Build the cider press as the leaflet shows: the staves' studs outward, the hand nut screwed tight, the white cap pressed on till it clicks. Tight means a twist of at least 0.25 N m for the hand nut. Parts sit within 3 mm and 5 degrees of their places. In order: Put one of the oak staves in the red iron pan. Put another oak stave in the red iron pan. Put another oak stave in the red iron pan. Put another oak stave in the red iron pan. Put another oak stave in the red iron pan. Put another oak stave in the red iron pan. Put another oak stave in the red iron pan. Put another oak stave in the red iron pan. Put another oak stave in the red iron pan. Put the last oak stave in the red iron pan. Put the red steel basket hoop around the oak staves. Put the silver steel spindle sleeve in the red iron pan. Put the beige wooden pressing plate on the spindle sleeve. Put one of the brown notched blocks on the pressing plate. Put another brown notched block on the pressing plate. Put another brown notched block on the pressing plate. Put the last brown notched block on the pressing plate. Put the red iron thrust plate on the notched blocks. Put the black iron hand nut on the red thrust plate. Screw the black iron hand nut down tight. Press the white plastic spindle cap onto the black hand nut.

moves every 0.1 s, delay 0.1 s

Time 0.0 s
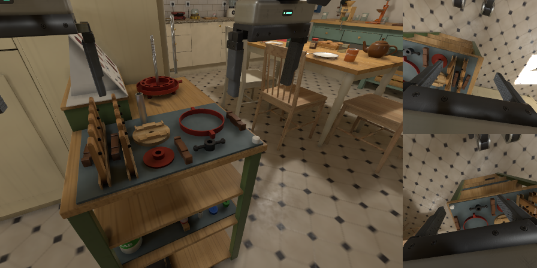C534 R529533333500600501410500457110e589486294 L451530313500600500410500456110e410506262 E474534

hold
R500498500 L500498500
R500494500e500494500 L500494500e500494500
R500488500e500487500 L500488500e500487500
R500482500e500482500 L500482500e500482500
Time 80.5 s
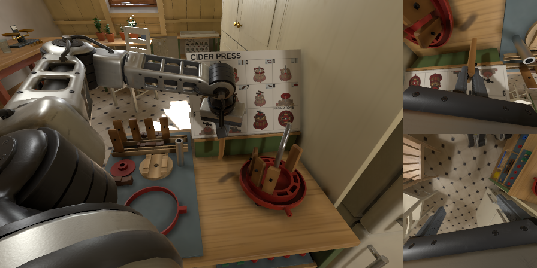C537 R610531223500600500439500579110e584484156 L523590373515591538407500537011e442529343 E552537

L550498498500529500500
L544499491501524500500
L536502487500518499500
L525508489500510499500
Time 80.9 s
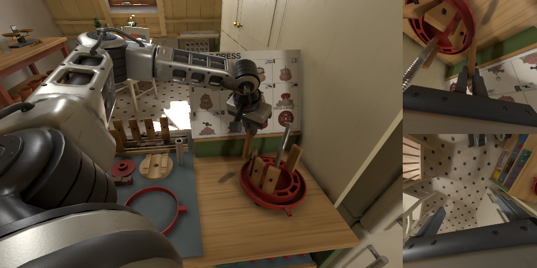C537 R610531223500600500439500579110e584484156 L544590371529591530429500570011e456527347 E552537

L515512493
L507508497
L502503499500500500500
hold
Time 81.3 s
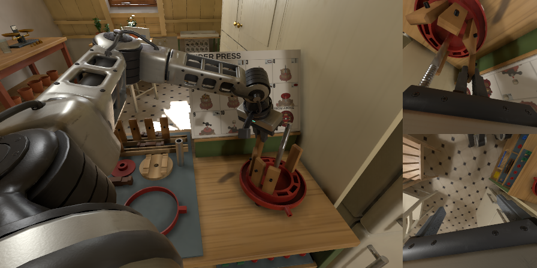C537 R610531223500600500439500579110e584484156 L550593368531591528433500574011e462527348 E552537

hold
L499501501
L499502501
L500503501
L500504501
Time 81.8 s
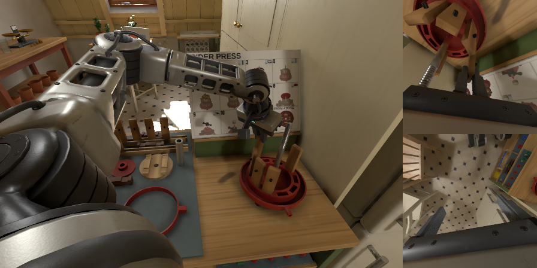C537 R610531223500600500439500579110e584484156 L549594369531591528433500574011e462528348 E552537

L500504500
L500505500
L500505500
L500505500
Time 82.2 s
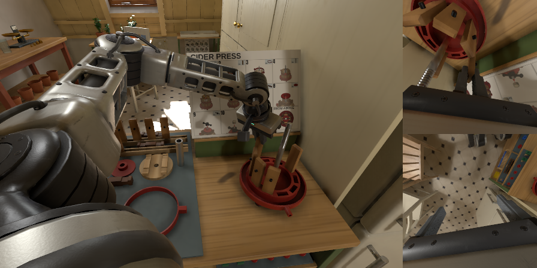C537 R610531223500600500439500579110e584484156 L550596369531591528433500574011e463528348 E552537

L500505500
L500505500
L500504500
L500504500e502498500
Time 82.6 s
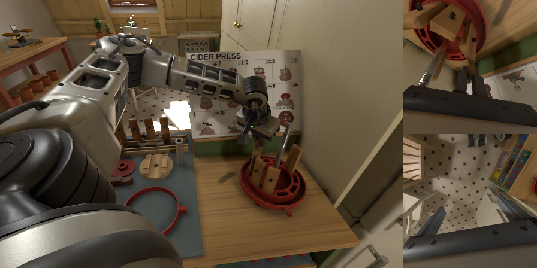C537 R610531223500600500439500579110e584484156 L550598369531591528433500574011e463529348 E552537

L500505500
L500504500
L500505500
L500505500
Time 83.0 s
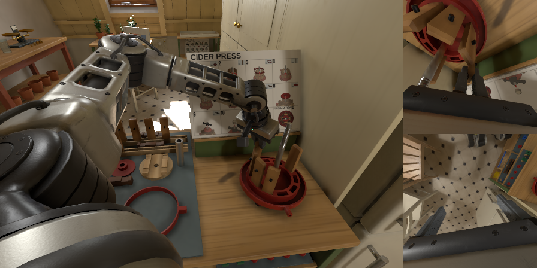C537 R610531223500600500439500579110e584484156 L549600369531591528433500574011e464529348 E552537

L500505500
L500504500
L500503500
hold
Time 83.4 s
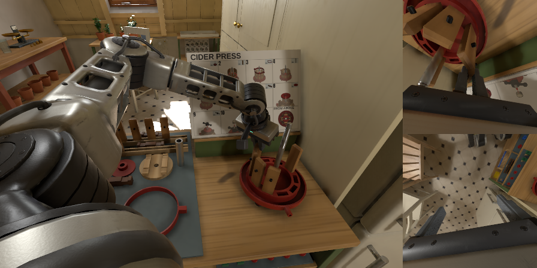C537 R610531223500600500439500579110e584484156 L550602369531591528433500574011e464530348 E552537

hold
L500502500500500500515
L500502500500500500513
L500501500
hold
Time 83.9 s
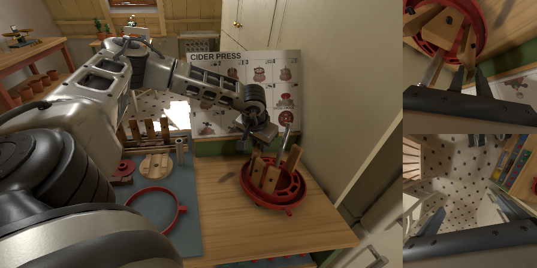C537 R610531223500600500439500579110e584484156 L550603369531591528433500574024e464530348 E552537

L499492500
L499480499
L498468499500495500500
L497460500501486500500
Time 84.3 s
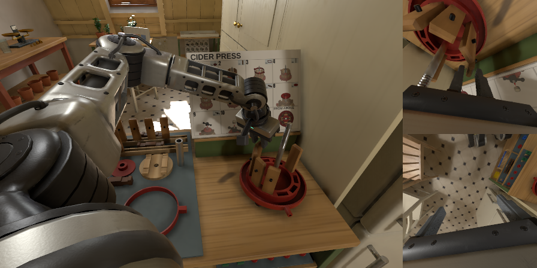C537 R610531223500600500439500579110e584484156 L549597369531591528432500574024e463529348 E552537

L493454501501479499500
L488452502501476499500e498481497
L479454505502475499510
L469459506502474500500
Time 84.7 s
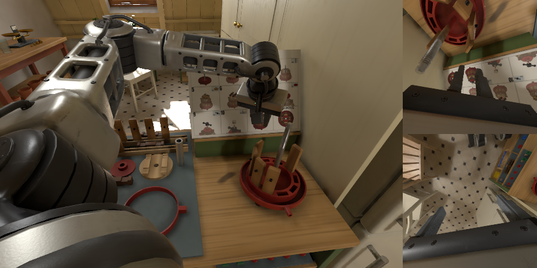C537 R610531223500600500439500579110e584484156 L545576369522590539413500549026e461522347 E552537

L459470509501474500500
L452483511501474500500
L448495512502474500500
L447505512502474500500
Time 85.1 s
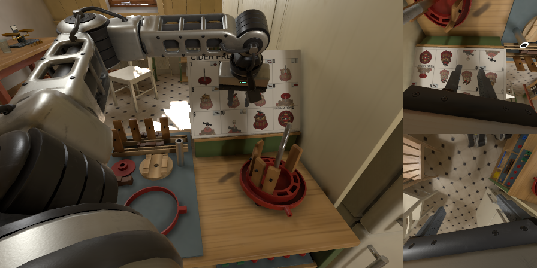C537 R610531223500600500439500579110e584484156 L526565374505589546401500511034e453520345 E552537

L447511512502474501500
L448514512502475501500
L449516511502475501500
L448516510501474501500
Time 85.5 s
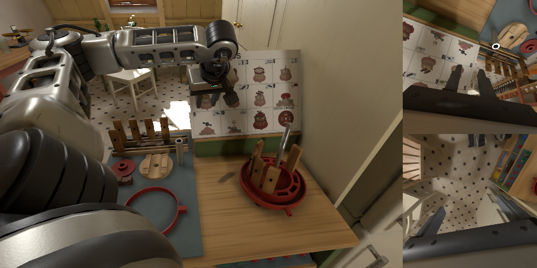C537 R610531223500600500439500579110e584484156 L503570379486587547404500471034e440526342 E552537

L448515510501474501500
L449515510502474502500
L449516510502475502500
L449516510501475501500
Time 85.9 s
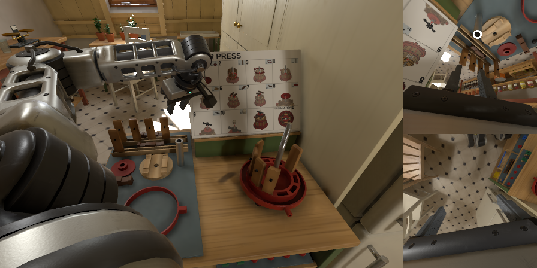C537 R610531223500600500439500579110e584484156 L480577384467586540423500436034e431532338 E552537

L449515509501474501500
L450515509501474502500
L450515509501475502500
L450515508501475502500
